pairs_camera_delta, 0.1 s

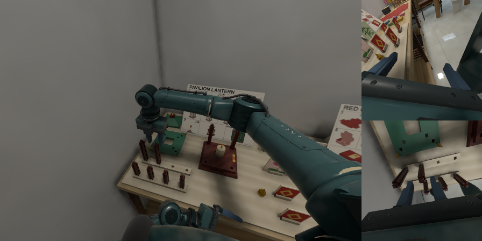R -106 86 552, 0 79 62, 96 17 -22, 39. L 153 362 400, 90 44 7, -41 88 -24, 110. Base. Camera 590, 0 -79 -62

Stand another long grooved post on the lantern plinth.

R: position x=+0 y=+32 z=+25 rotation rx=+0.1 ry=-0.3 rz=+0.4 grip=-11 | L: position x=+0 y=+0 z=+0
